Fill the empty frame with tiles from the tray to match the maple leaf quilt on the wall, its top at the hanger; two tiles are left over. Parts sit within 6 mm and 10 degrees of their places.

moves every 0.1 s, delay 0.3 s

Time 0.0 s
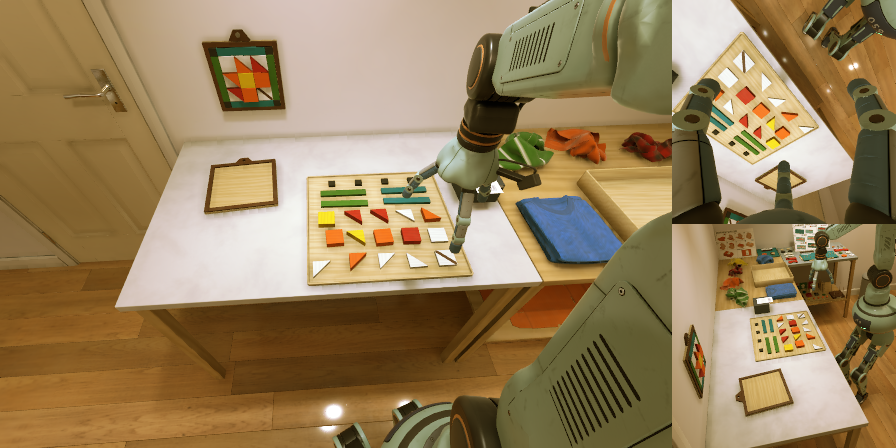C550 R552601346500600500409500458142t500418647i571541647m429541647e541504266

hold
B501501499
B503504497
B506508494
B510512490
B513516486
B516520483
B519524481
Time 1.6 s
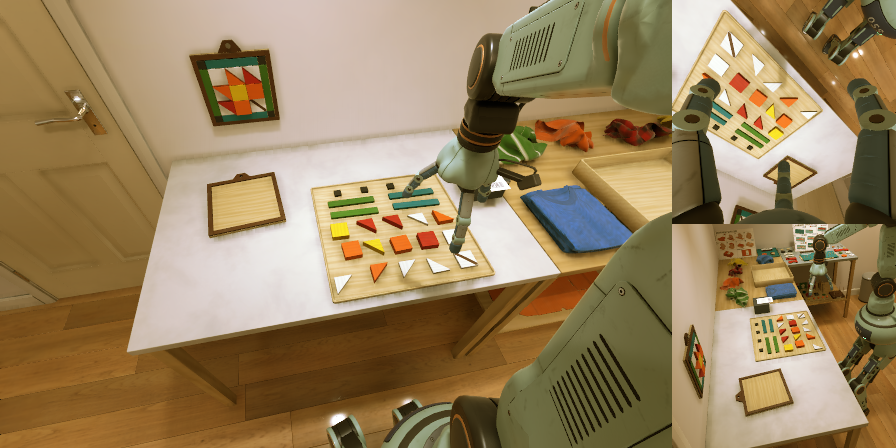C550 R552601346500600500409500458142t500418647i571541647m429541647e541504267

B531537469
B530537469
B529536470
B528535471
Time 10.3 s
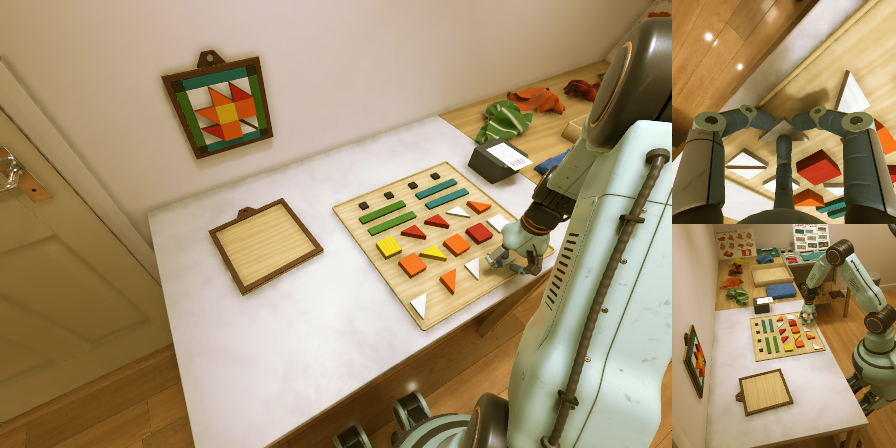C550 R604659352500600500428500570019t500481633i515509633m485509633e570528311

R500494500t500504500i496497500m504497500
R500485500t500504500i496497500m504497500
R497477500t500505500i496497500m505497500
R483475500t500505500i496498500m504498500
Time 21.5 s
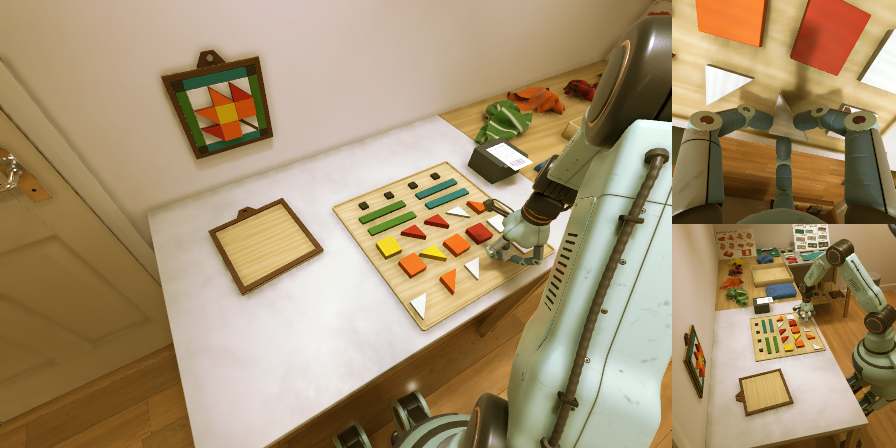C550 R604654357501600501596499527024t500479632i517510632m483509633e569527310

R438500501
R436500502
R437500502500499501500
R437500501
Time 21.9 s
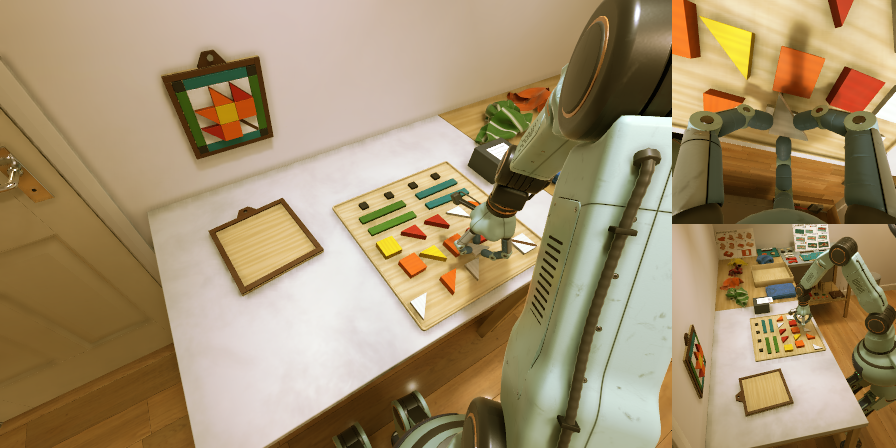C550 R581650357502600500596498528024t500479632i517510632m483509633e557522306

R438500501
R438500501
R436500502
R436500502500499502500
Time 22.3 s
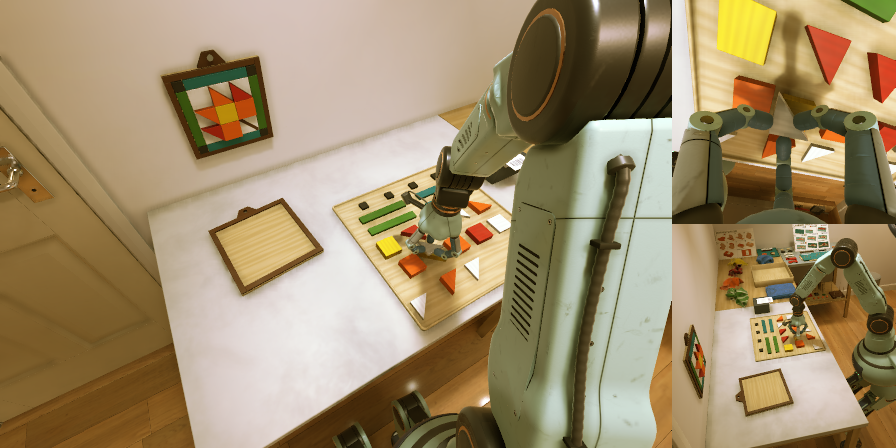C550 R554650358502600500596498529024t500479632i517510632m483509633e545519304

R437500502
R436500501
R436500501499499501500
R438501502
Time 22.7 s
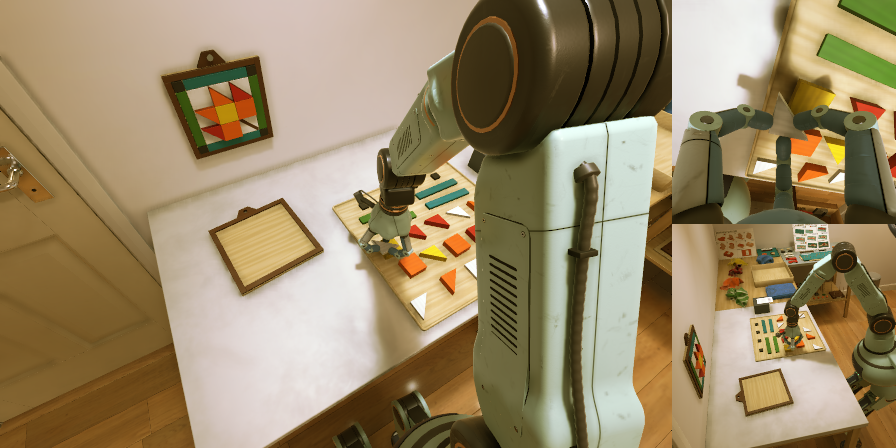C550 R527650359501600500596499529024t500479632i517510632m483509633e535520303

R437501502500499501500
R436500502
R436500502
R436500502
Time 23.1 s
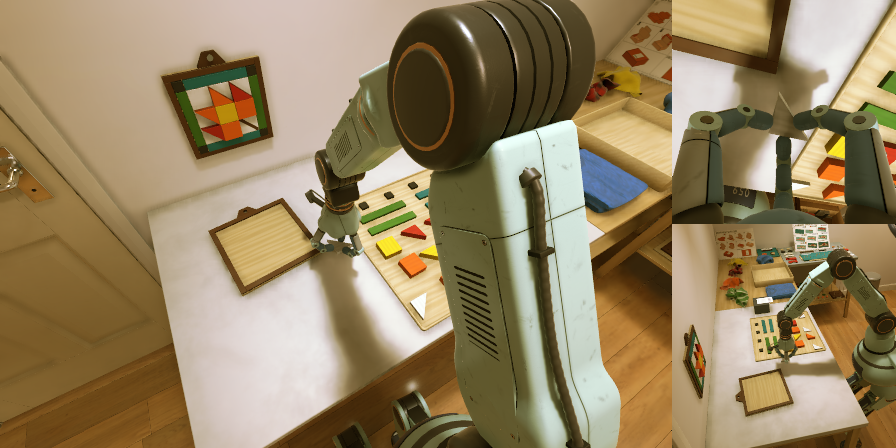C550 R499650360501600500595499530024t500479632i517510632m483509633e525524305

R437500502500499501500
R438500501i492495495m508496495
R439501501i491495494m509496494
R442503501
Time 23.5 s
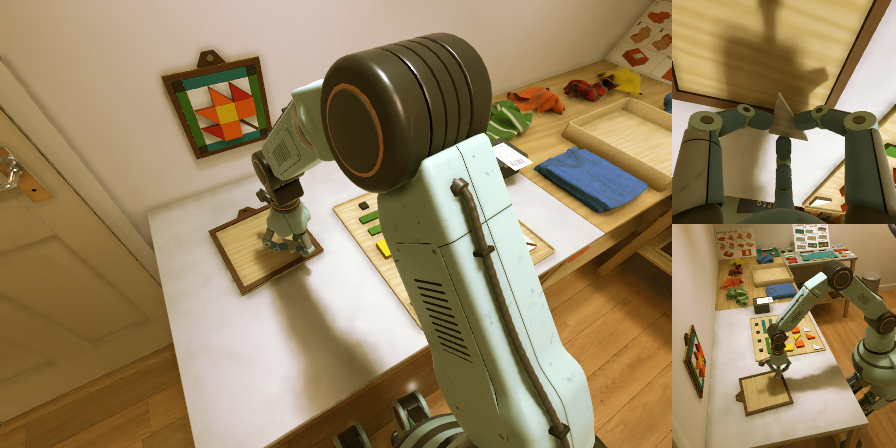C550 R472650361501600500595499531024t500479632i517510632m483509633e512530307

R459511501500499501500i491495495
R477517501
R490513501
Rt500504498i493497497m506497497
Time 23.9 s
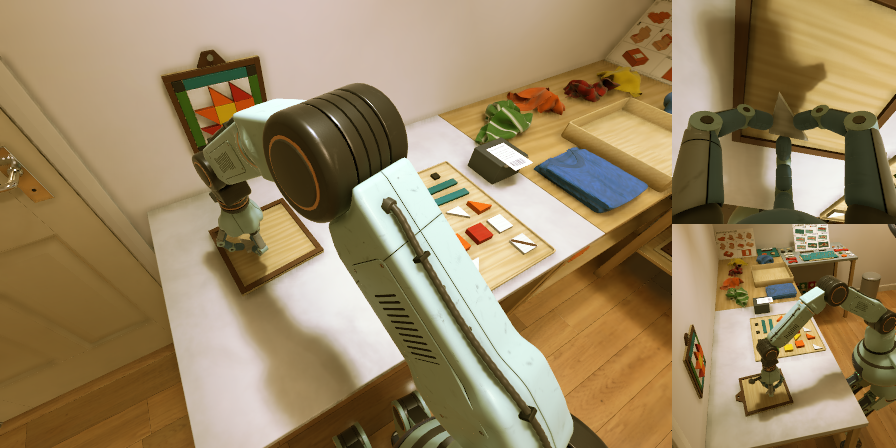C550 R446651362501600500595499532024t500479632i517510632m483509632e499541308

Ri493496496
hold
R500501501
R501505502
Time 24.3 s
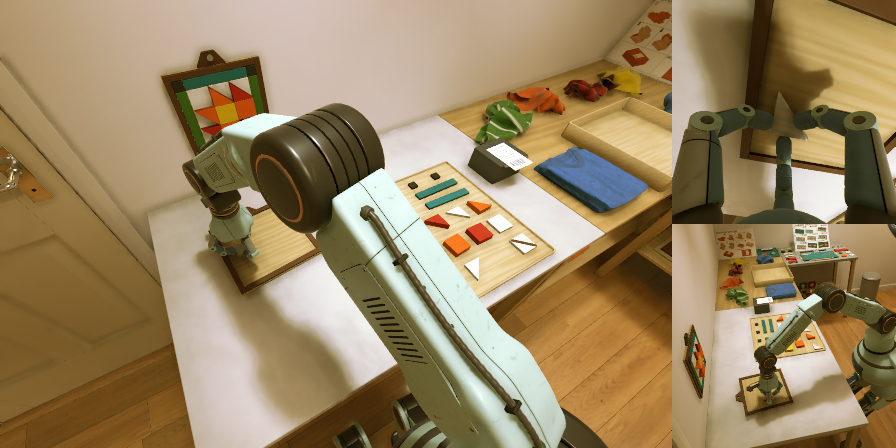C550 R442655362500600500595500532024t500479632i517510633m483509633e495546310

R502509502501500499500
R502511503
R501511503501500499500
R501506502
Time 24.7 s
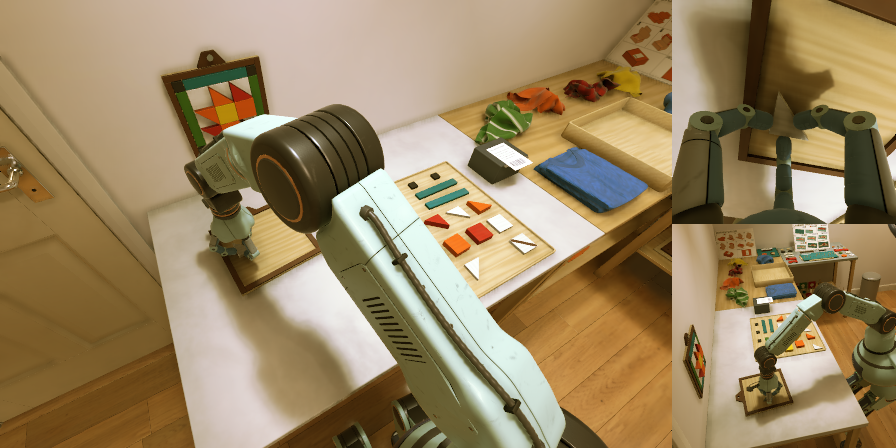C550 R443657362500600500595500532024t500479632i517510633m483509633e495547310

hold
hold
Rt500502499i497498498m503498499
Rt500500499i499500500m501500500
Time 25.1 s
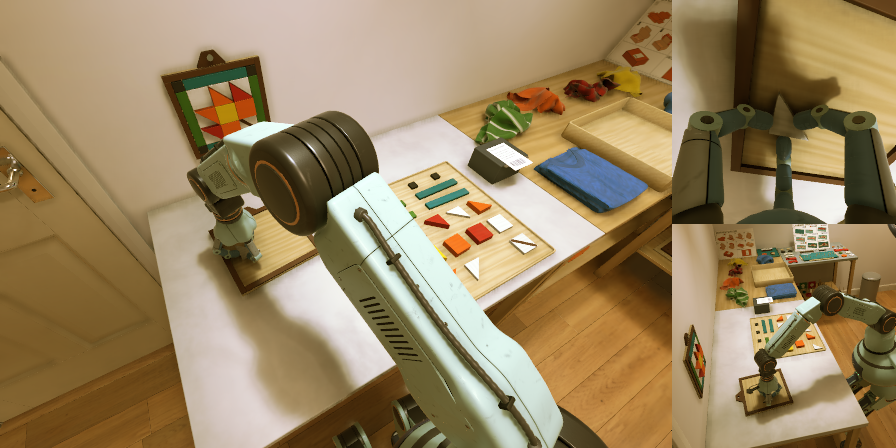C550 R443660363502600501595498532024t500479632i517510633m483509633e494549311

Rt500498500i502501500m498501500
Rt500496500i503502500m497502500
Rt500497501i504502500m496502500
Rt500499500m497502500
Ri501501500
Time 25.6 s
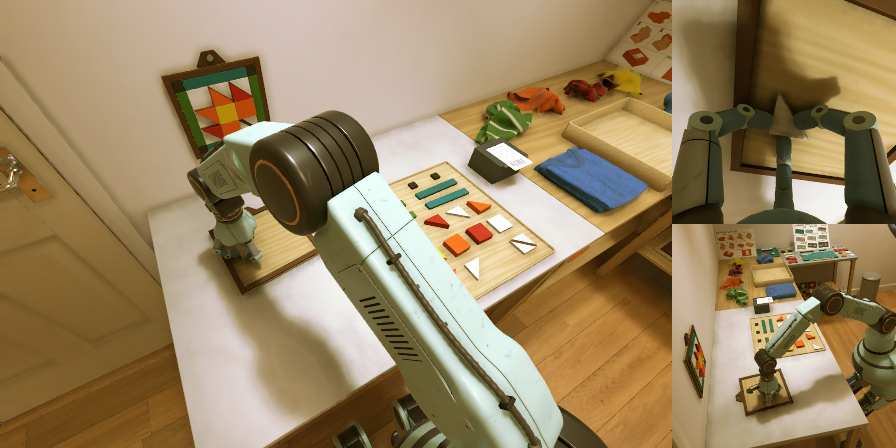C550 R443660363502600501595498532025t500478632i518510633m483509633e494549311

hold
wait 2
R500488500t500499501i501501500m499501500
R502475500500499500500
R510468499500495500500
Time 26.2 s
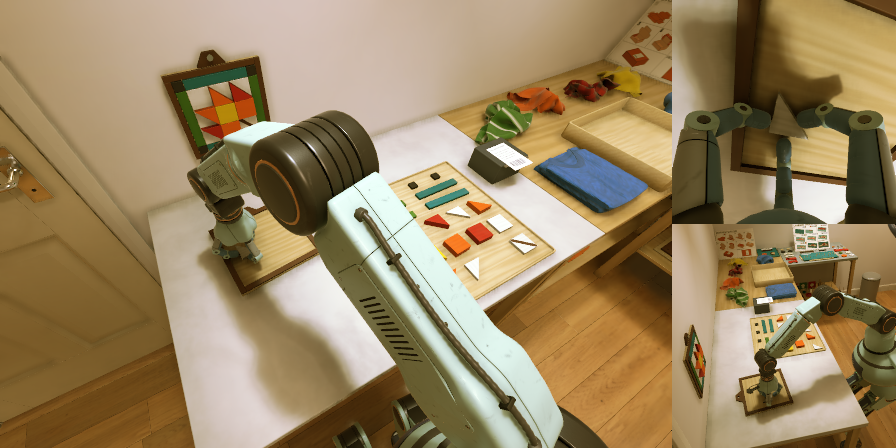C550 R443660363502600501595498532032t500476632i521512633m479512633e494549311

R522471498500489499500
R540481497500480499500
R556494495499472500500
R566499494499468500500
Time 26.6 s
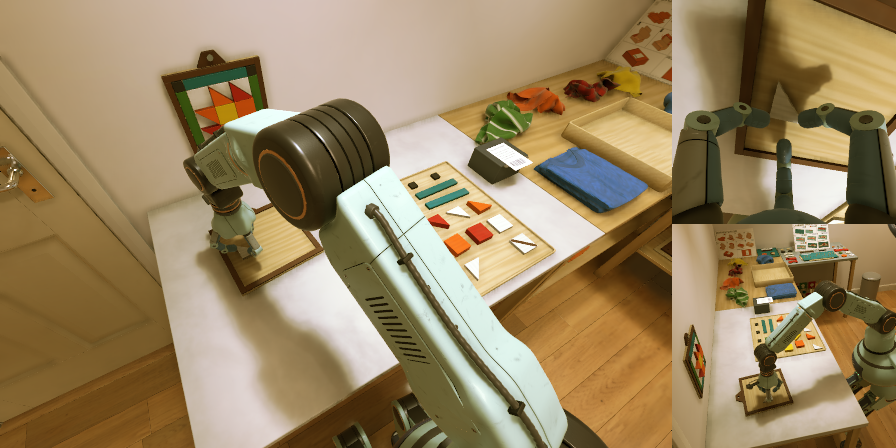C550 R445651363502600502594498535034t500475633i522513633m478513633e497544309

R566500494499467499500
R566500494499466498500
R564500495499467499500
R566500495499467499500
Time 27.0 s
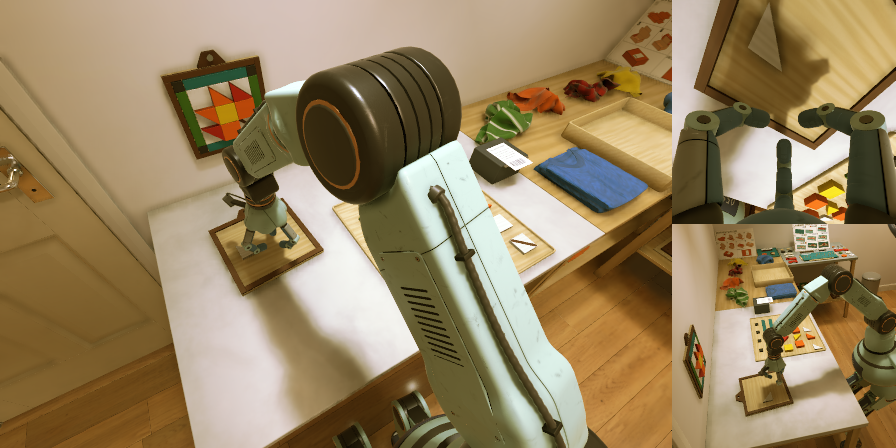C550 R466647361501600502574498567034t500475633i522513633m478513633e509531306

R565500495500467499500
R564501495500467499500
R565501494499467498500
R566500494499467498500
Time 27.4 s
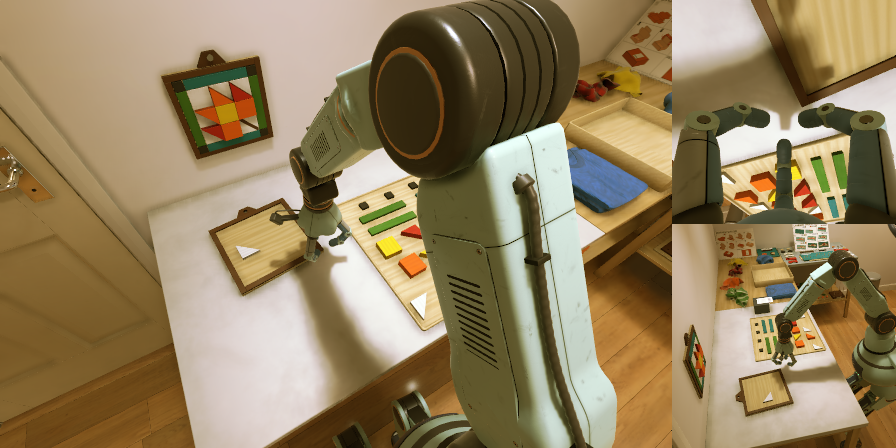C550 R495647358501600501532499595034t500475633i522513633m478513633e523522302

R565500495499467499500
R565500495499466499500
R566500495500466499500
R566500496500467499500
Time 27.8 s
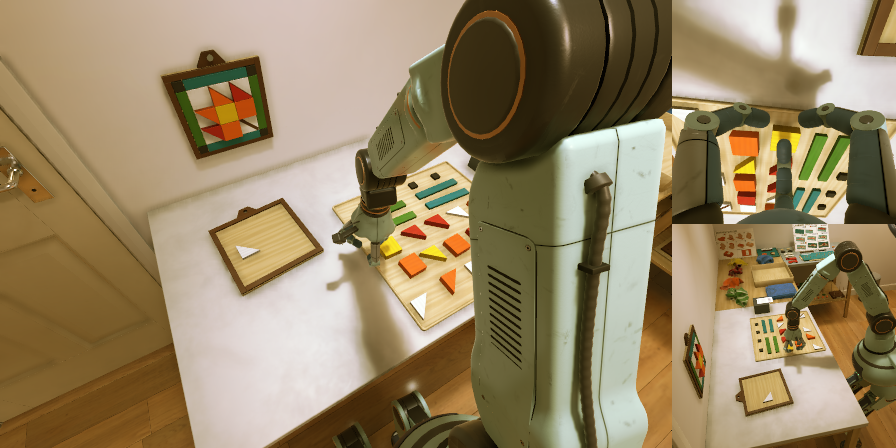C550 R520647356501600501490499599034t500475633i522513633m478513633e534518299

R565500495499467498500
R565501495499467498500
R565502496500467499500
R559508497500470499500
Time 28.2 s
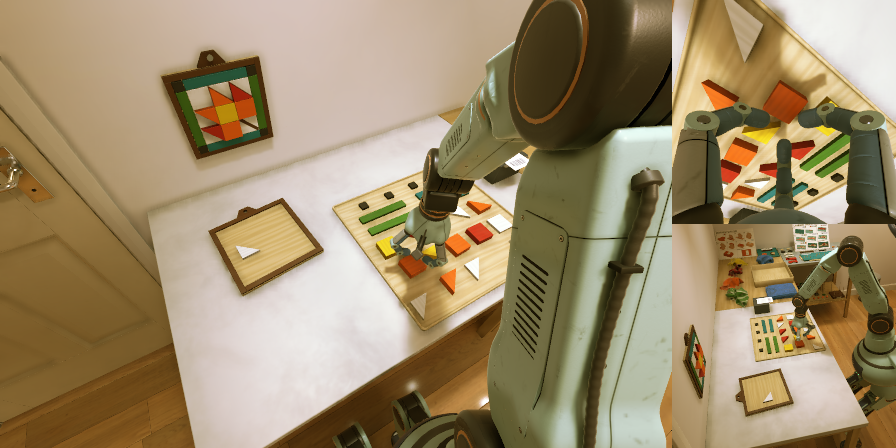C550 R552647353500600501439499579034t500475633i522513633m478513633e543516298

R550516497500475498500
R529523499500485498500
R511525500500494499500
R502518501
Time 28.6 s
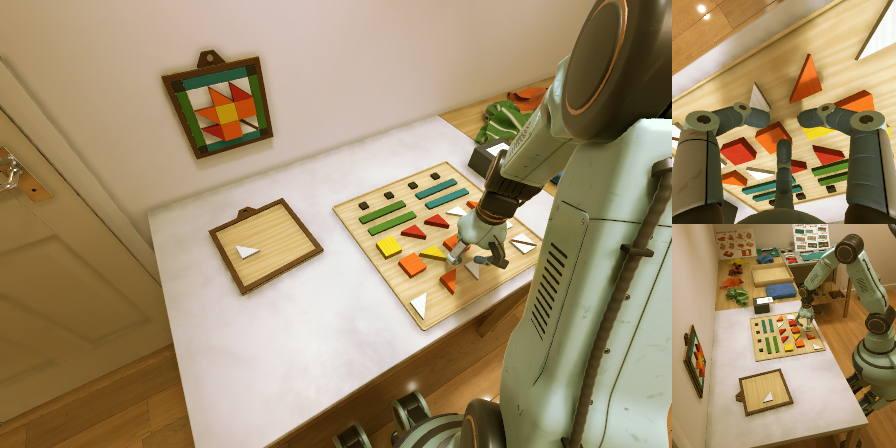C550 R579648350499600500409499542034t500475633i522513633m478513633e554518301

hold
hold
hold
R500506500
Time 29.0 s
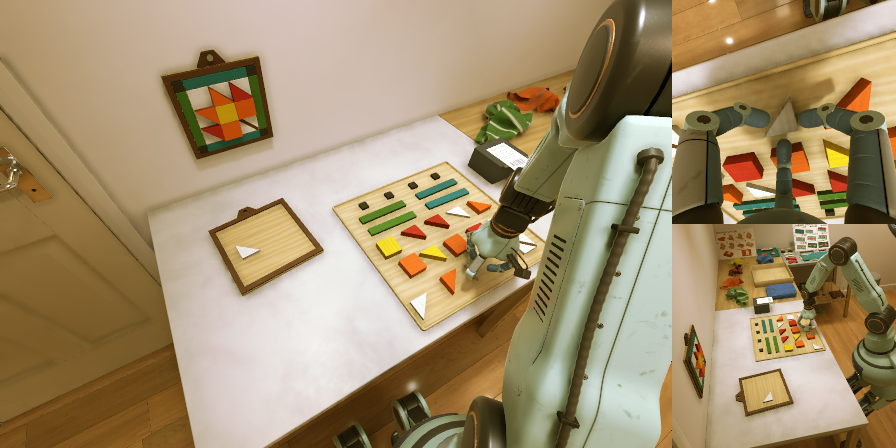C550 R586657349500600500404500529034t500475633i522513633m478513633e559523307

R500511501500500501500
R498509505
R496504508
R497503506
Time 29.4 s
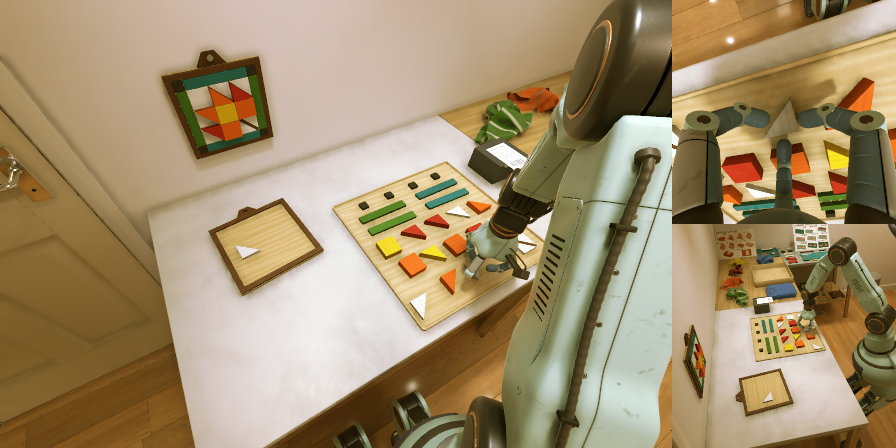C550 R586658349501600500404501529034t500475633i522513633m478513633e560523308

R499504503
hold
hold
hold
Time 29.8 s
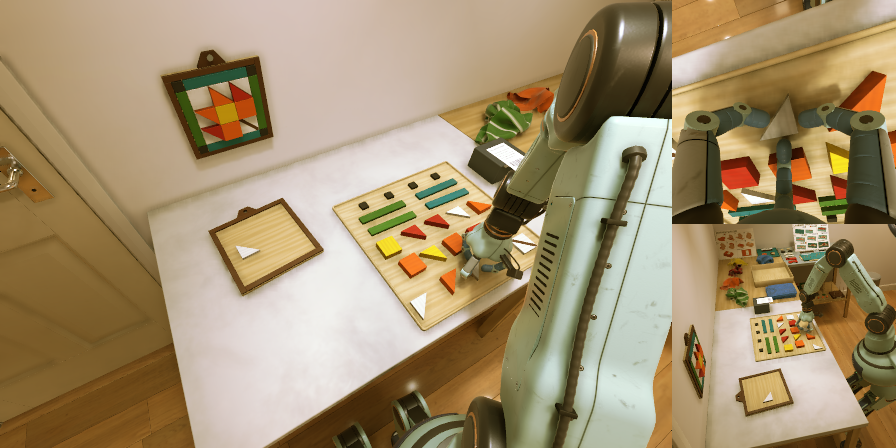C550 R585661352500600500404500529034t500475633i522513633m478513633e560525310

hold
Rt500506500i495497500m504497500
R500501499
Rm505497500
R500500500t500504500i495497500m505497500
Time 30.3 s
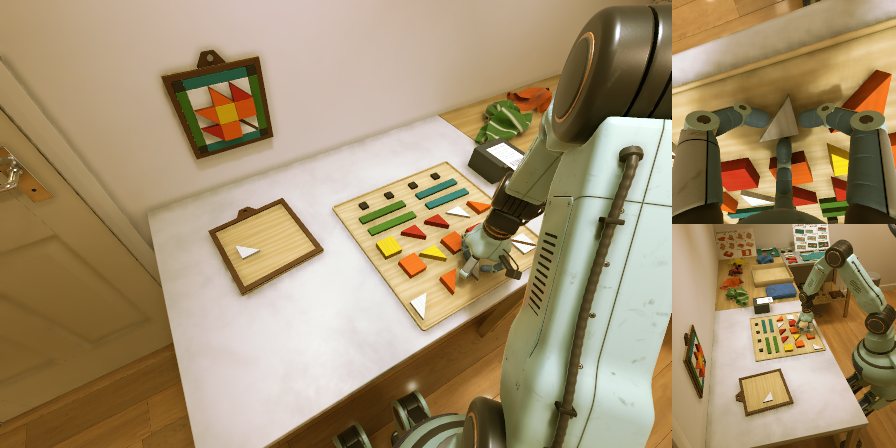C550 R585661352500600500404500529034t500475633i522513633m478513633e560526311

Rt500500498i497498498m503499498
Rt500502497i495497496m505497496
hold
hold
